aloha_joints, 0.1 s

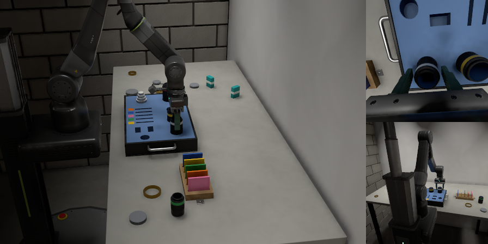R joints 6 36 102 0 42 -5, 470 -105 96, 0 0 -100, 2 100 0, 60. Torso joints 485. Base. Camera 291 -1545 903, 12 87 -49, 99 -15 -1
[0.098, 0.635, 1.778, 0.004, 0.728, -0.083, 0.54, 0.485, 0.000, 0.000, 0.000]

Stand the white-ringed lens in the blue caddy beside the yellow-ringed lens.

[0.098, 0.624, 1.775, 0.003, 0.742, -0.083, 0.54, 0.486, 0.000, 0.000, 0.000]
